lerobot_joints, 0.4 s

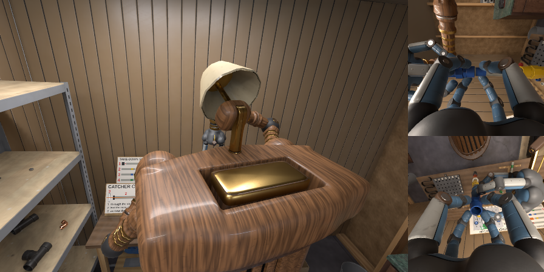R joints 38 98 -59 133 118 -106 79, 412 -89 594, 0 1 -100, 93 38 1, 38, tips 0 -29 179, 29 0 179, 0 29 179, -29 0 179. L joints 58 35 -80 132 111 -62 0, 413 -82 531, -27 -96 0, -69 19 -70, 33, tips 0 24 178, 29 1 178, -1 -29 178, -24 -2 178. Torso joints 532. Base. Camera -453 298 1127, 86 -33 -39, -33 -94 5
{"right_j1.pos": 37.8, "right_j2.pos": 98.1, "right_j3.pos": -58.7, "right_j4.pos": 133.2, "right_j5.pos": 117.7, "right_j6.pos": -105.7, "right_j7.pos": 79.5, "right_grip.pos": 20, "right_thumb_x.pos": 0.0, "right_thumb_y.pos": -28.8, "right_thumb_z.pos": 178.6, "right_index_x.pos": 29.0, "right_index_y.pos": 0.1, "right_index_z.pos": 179.1, "right_middle_x.pos": 0.0, "right_middle_y.pos": 29.1, "right_middle_z.pos": 178.8, "right_ring_x.pos": -28.6, "right_ring_y.pos": 0.2, "right_ring_z.pos": 178.9, "left_j1.pos": 57.9, "left_j2.pos": 34.9, "left_j3.pos": -79.7, "left_j4.pos": 131.9, "left_j5.pos": 111.2, "left_j6.pos": -61.9, "left_j7.pos": 0.0, "left_grip.pos": 17, "left_thumb_x.pos": 0.0, "left_thumb_y.pos": 23.9, "left_thumb_z.pos": 177.8, "left_index_x.pos": 29.1, "left_index_y.pos": 0.7, "left_index_z.pos": 177.6, "left_middle_x.pos": -1.1, "left_middle_y.pos": -28.8, "left_middle_z.pos": 177.6, "left_ring_x.pos": -23.6, "left_ring_y.pos": -1.9, "left_ring_z.pos": 177.6, "t1.pos": 531.7, "forward.pos": 0.0, "left.pos": 0.0, "turn_left.pos": 0.0}

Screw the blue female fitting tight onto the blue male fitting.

{"right_j1.pos": 32.4, "right_j2.pos": 90.5, "right_j3.pos": -54.3, "right_j4.pos": 133.1, "right_j5.pos": 116.0, "right_j6.pos": -114.8, "right_j7.pos": 37.5, "right_grip.pos": 19, "right_thumb_x.pos": 0.0, "right_thumb_y.pos": -28.6, "right_thumb_z.pos": 178.5, "right_index_x.pos": 28.7, "right_index_y.pos": 0.1, "right_index_z.pos": 179.1, "right_middle_x.pos": 0.0, "right_middle_y.pos": 29.4, "right_middle_z.pos": 178.7, "right_ring_x.pos": -28.3, "right_ring_y.pos": 0.2, "right_ring_z.pos": 178.9, "left_j1.pos": 57.8, "left_j2.pos": 35.0, "left_j3.pos": -79.6, "left_j4.pos": 131.9, "left_j5.pos": 111.2, "left_j6.pos": -61.9, "left_j7.pos": 0.1, "left_grip.pos": 9, "left_thumb_x.pos": -2.0, "left_thumb_y.pos": 15.1, "left_thumb_z.pos": 173.3, "left_index_x.pos": 20.2, "left_index_y.pos": -8.0, "left_index_z.pos": 173.0, "left_middle_x.pos": 6.0, "left_middle_y.pos": -13.9, "left_middle_z.pos": 169.7, "left_ring_x.pos": -11.7, "left_ring_y.pos": 8.2, "left_ring_z.pos": 170.8, "t1.pos": 530.8, "forward.pos": 0.1, "left.pos": 0.1, "turn_left.pos": 0.0}
